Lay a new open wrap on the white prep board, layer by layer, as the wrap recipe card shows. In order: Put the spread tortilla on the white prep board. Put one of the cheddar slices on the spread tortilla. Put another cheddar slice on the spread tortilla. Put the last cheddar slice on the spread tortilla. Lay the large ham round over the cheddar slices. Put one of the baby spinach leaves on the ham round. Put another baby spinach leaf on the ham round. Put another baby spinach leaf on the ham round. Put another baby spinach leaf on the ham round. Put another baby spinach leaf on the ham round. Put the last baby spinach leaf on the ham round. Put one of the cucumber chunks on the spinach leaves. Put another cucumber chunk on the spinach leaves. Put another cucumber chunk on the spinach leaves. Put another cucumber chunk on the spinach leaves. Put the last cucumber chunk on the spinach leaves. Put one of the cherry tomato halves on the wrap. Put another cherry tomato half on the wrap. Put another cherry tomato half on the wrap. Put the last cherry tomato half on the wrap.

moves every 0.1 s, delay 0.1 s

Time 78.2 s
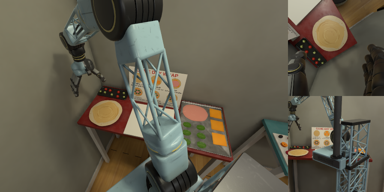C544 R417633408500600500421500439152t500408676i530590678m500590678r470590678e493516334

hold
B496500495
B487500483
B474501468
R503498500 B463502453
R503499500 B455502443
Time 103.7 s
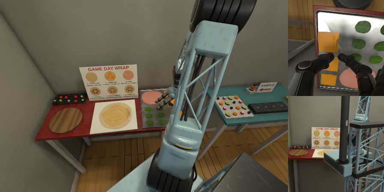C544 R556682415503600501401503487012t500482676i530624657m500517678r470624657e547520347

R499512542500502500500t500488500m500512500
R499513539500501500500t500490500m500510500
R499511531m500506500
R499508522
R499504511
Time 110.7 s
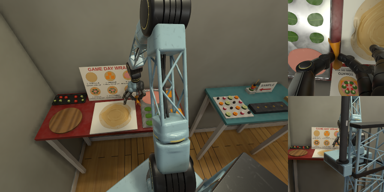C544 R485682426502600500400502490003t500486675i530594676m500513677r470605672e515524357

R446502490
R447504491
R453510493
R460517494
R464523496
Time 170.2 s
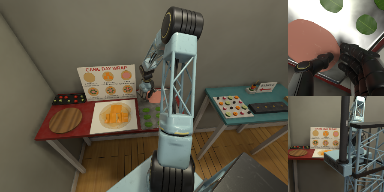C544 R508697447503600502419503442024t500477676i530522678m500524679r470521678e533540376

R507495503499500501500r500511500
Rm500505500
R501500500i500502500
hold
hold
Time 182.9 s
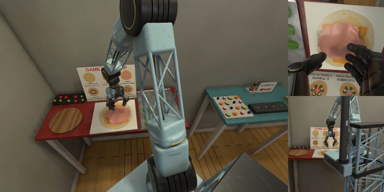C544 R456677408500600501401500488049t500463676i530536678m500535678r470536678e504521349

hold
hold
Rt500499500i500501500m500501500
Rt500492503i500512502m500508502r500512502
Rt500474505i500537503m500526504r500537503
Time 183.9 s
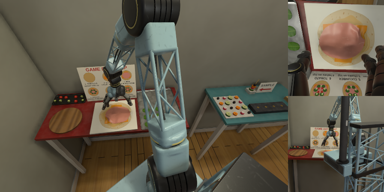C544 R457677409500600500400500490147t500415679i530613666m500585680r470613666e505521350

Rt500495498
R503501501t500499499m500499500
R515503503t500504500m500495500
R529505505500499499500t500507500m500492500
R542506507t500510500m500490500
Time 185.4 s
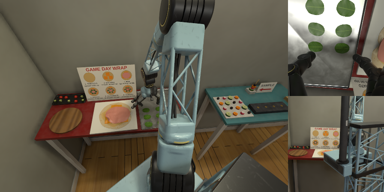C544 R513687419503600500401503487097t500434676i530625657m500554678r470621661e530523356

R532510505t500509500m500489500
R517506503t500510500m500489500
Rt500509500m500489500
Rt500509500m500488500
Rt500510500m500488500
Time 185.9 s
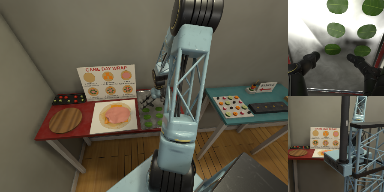C544 R527692421503600500401503487068t500446676i530625657m500538678r470620661e537526359

Rt500511500m500495500
R500500500t500512500m500495500
Rt500512500
Rt500512500m500497500
Rt500512500
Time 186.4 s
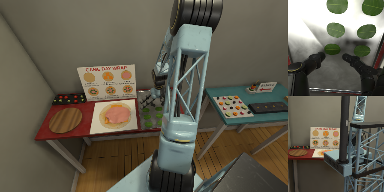C544 R527692422503600500401503487042t500461676i530625657m500526678r470620661e536526359

Rt500503499i500499501m500494498
Rt500501500i500501500m500499500
Rt500503500
Rt500505499i500499501m500497499r500503497
Rt500501500i500499501m500501500r500504496
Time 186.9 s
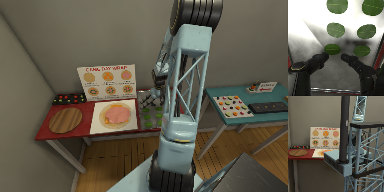C544 R527692421503600500401503487030t500470676i530626656m500523678r470620661e536526359

Rt500501500m500501500
Rt500501500m500503501
R500501500i500501499
R500508500500499500500
R501516501500497500500
R501519501
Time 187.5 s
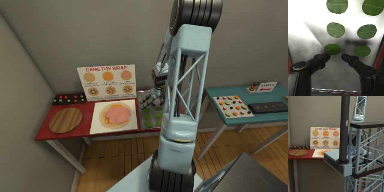C544 R527693422503600500401503486028t500473676i530624658m500524678r470620661e536527360

R501516501
R500514500i500502498
R500512500501499500500t500501500m500498500
R501507500
R502502500t500504499i500499500m500494499r500503497
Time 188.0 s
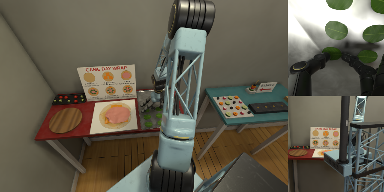C544 R527702422503600500401503484028t500473676i530623659m500524678r470620661e536531366

R503502500t500506498i500496504m500490497r500499501
R504502501t500505499i500492506m500493498r500495504
R503501500t500506499i500493506m500492498r500494505
R502501500t500505499i500492506m500494498r500493505
R502501500t500505499i500492505m500494499r500494504
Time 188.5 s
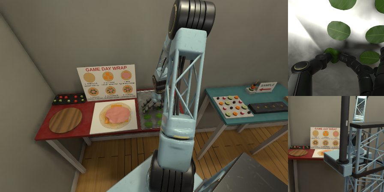C544 R529702422503600501401503483013t500479674i530614665m500515675r470615665e537532367

R502501500t500505499i500493504m500496499r500496503
Ri500495503
Rt500504500i500493504m500496499
R500500500r500501499
R500499500m500495499
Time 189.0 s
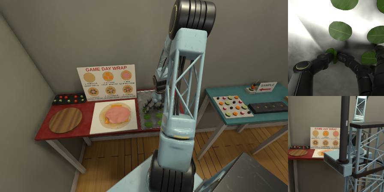C544 R529702422503600501401503483005t500483674i530604672m500512675r470608670e537532367

R500499500t500504499i500497501m500494498
R500498500t500504499m500494498
R498491500i500497501m500495499
R495479499i500496501
R488470498t500504499
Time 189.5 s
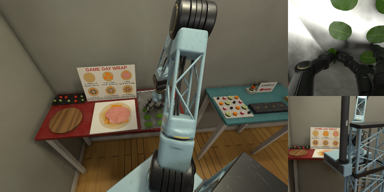C544 R529701422503600501401503484001t500485674i530598675m500509675r470603673e538531365

R480468496t500505499i500498501m500495498
R480477497
R490490498m500494498
R499498500
hold
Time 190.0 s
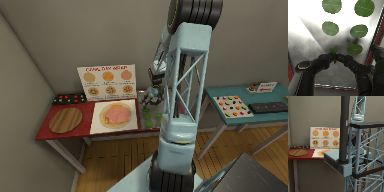C544 R522688421503600501401503483000t500485675i530595676m500509676r470603673e534524356

Rt500505498
hold
hold
hold
hold
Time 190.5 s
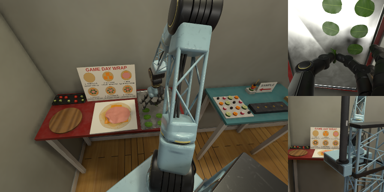C544 R522688421503600501401503483000t500485675i530594676m500509676r470603673e534524356

hold
hold
hold
hold
hold
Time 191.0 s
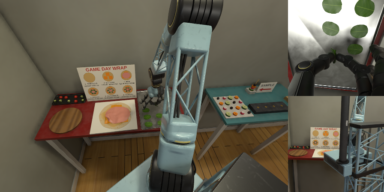C544 R522688421503600501401503483000t500485675i530594676m500509676r470603673e534524356

hold
hold
hold
hold
hold
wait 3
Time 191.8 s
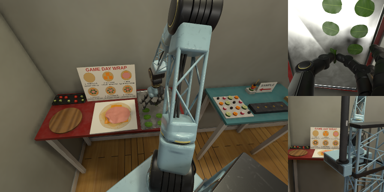C544 R522688421503600501401503483000t500485675i530594676m500509676r470603673e534524356

hold
hold
hold
hold
hold
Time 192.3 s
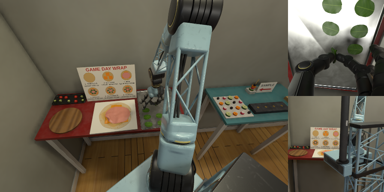C544 R522688421503600501401503483000t500485675i530594676m500509676r470603673e534524356

hold
R483500496500501500500
R465500493
R452500491500501500500
R448500490
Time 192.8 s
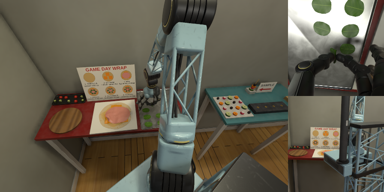C544 R513688419503600501401503484000t500485675i530594676m500509676r470603673e531523356

R448500490500501500500
R447500490500501500500
R446500490500501501500
R447500490499501501500
R447500490499501501500
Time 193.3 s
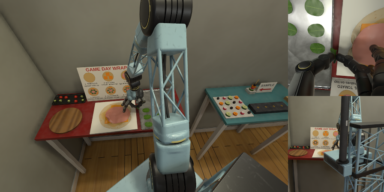C544 R484688414503600501401503487000t500485675i530594676m500509676r470603673e515523356

R447500490500501501500
R447500490500501501500
R447500489500501501500
R447500490500502501500
R449501490
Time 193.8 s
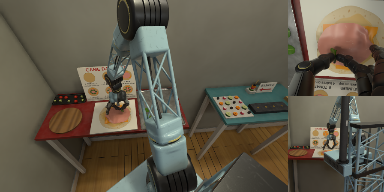C544 R456688408502600500401502489000t500485675i530594676m500509676r470603673e500526356

R455505491
R462509494
R469513497
R476516497
R489514499
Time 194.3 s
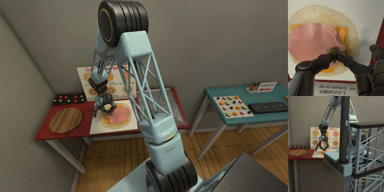C544 R435693405502600500401502490000t500485675i530594676m500509676r470603673e487531357

R501510500r500506496
R505505500t500502499i500508496m500498499
R503502500500501500500t500495500i500517491m500507501r500512492
Rt500491501i500527483m500513502r500519486
Rt500490501i500522484m500513502
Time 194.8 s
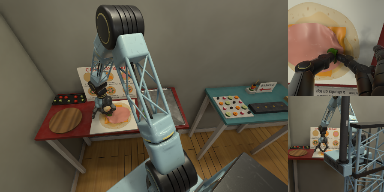C544 R434697404502600500400502491005t500483674i530606670m500512676r470610669e484534360

Ri500513490r500509492
Rt500497501i500504496r500505496
Ri500505496m500501500r500505496
R500498500r500503497
R500487500i500503497r500504496
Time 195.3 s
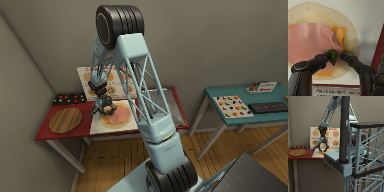C544 R434697404502600500400502491024t500475676i530623658m500523678r470622659e484534359

R502477500i500501499
R512480500500500498500
R521491502500500496500
R516503502500500496500
R505510501
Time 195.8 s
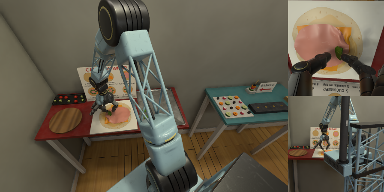C544 R440690405505600500401505491024t500475676i530625656m500523678r470625657e487529355

R500515500
R500517501
R501516500
R500512499
R499506499
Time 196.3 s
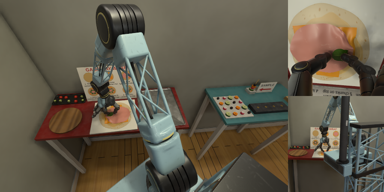C544 R440697405507600500401507491024t500475676i530625657m500522678r470625657e484533359

R500502500
Rm500501501
hold
R501499499
R506488500
R513478500t500499500m500503501
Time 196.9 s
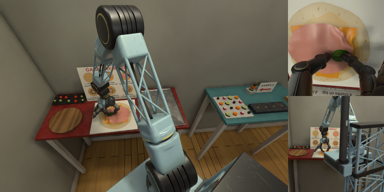C544 R440698405506600500401506491023t500475676i530625657m500522678r470625657e484534359

R529480500500502501500t500498500m500503500
R544489500500504501500m500502500
R552494501500504500500
R553495501500504500500
R552496500500504500500
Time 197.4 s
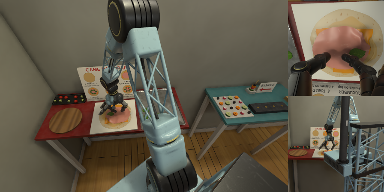C544 R457690405505600500400505495028t500474676i530625657m500525678r470625656e495526354

R553497500500504500500
R553497500499504500500
R552496501499504500500
R552496501500504501500
R552497500500504500500
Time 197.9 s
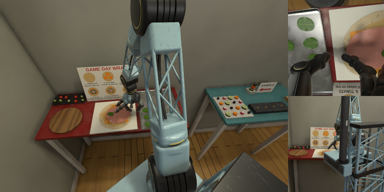C544 R485688406504600500400504502028t500474676i530625657m500525678r470625656e511521351

R553498500500503500500
R553501500500503500500
R553505501500503500500
R550508500
R541510500
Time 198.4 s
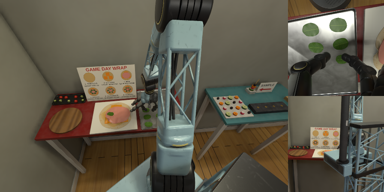C544 R514688406503600500400503508028t500474676i530625657m500525678r470625656e526519350

R531509500
R517505500
hold
R500500500
hold
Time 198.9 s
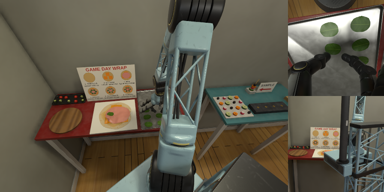C544 R527692406503600500400503509028t500473676i530625657m500525678r470625656e533521352

R500501500
R500508500500501500500
R499516500
R500519501
R500517500
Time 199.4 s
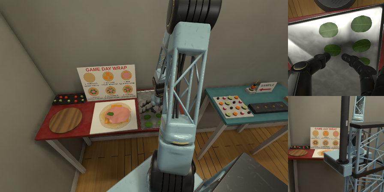C544 R527695406503600500401503509028t500473676i530625657m500525678r470625656e532523355

R500514499
R500512500t500502500m500497500
R501507500t500503499i500499501m500496499r500499501
R502503499t500506498i500495505m500492498r500494505
R503503499t500508498i500493506m500489497r500493506
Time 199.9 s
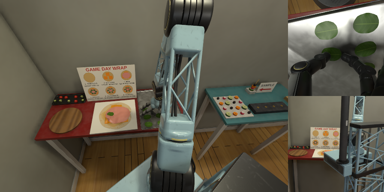C544 R527702406503600500400503509025t500474676i530625657m500523678r470625657e532526361

R503502500t500505499i500492507m500494499r500492506
R502502499t500507499i500491507m500493498r500492506
R502502499t500506499i500493505m500494499r500492506
R502502500t500506499i500494504r500492505
R502501500t500505499i500495503m500496499r500492505
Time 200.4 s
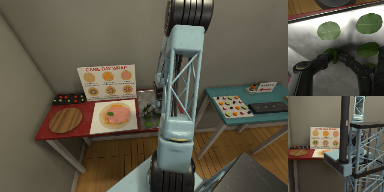C544 R529702406504600500401504509007t500482674i530612667m500512675r470613666e532527361

Rt500505499i500495503m500495498r500492505
Ri500494503m500496499r500492505
Rt500503500i500494503r500492504
Ri500494503r500492504
Rt500504499i500494503m500495498r500494503
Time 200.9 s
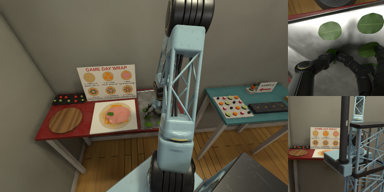C544 R530702406503600500401503509001t500485674i530603672m500509675r470601673e533527361

Ri500494503
Rt500504499m500495498r500496502
R500500500i500496502
R500499500
R498492500t500504499i500497501m500494498
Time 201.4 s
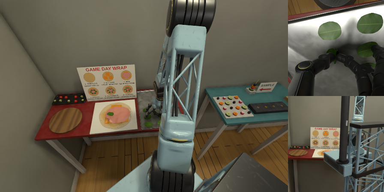C544 R529702406503600500400503510000t500486674i530598675m500510675r470597675e533526360

R495479500
R488470500
R480468502t500505499
R481477503
R490489501m500493498
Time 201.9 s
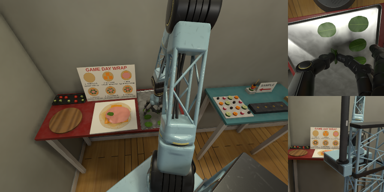C544 R524691406503600500400503509000t500486674i530595676m500510676r470595676e531520352

R498498500t500505498
Rm500492497
Rt500506498
hold
hold
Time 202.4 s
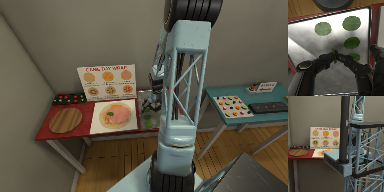C544 R522688406503600500400503509000t500487675i530595676m500510676r470595676e530519349

hold
hold
hold
hold
hold
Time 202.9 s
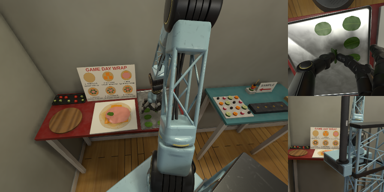C544 R522688406503600500400503509000t500487675i530595676m500510676r470595676e530519349

hold
R482500502500499500500
R463500505500498500500
R449500508500497500500m500491497
R445500508500496500500
R444500508500495501500
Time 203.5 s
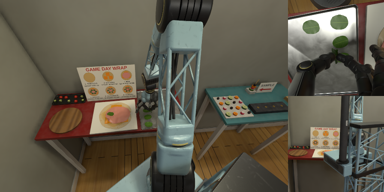C544 R509688408503600500400503507000t500487675i530595676m500510677r470595676e524520351

R443500508500495501500
R443500509500496501500
R443500509500496501500
R443500508500496501500
R444500507500496500500
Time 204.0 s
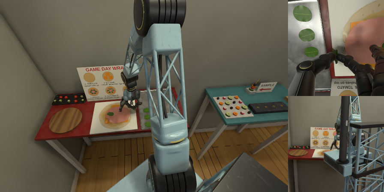C544 R478688413503600500400503499000t500487675i530595676m500510677r470595676e510524356

R444500508501496500500
R445501508501496501500
R450504506500497501500
R457508504500498501500
R465513501
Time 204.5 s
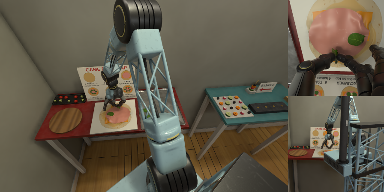C544 R449689417503600500400503492000t500487675i530595676m500510677r470595676e495531361

R474516499
R489515499
R501511500
R506506500t500502499i500508496m500496498r500508496
Rt500494500i500520489m500505500r500517491
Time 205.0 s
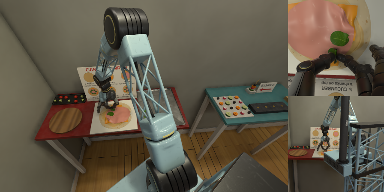C544 R439696417502600500400502491000t500487675i530595676m500510677r470595676e487537365

Rt500489501i500520488m500511501r500527483
Rt500489501i500516489m500512502r500522484
Ri500514489r500512490
Rm500504500r500504496
Rt500499500r500503497
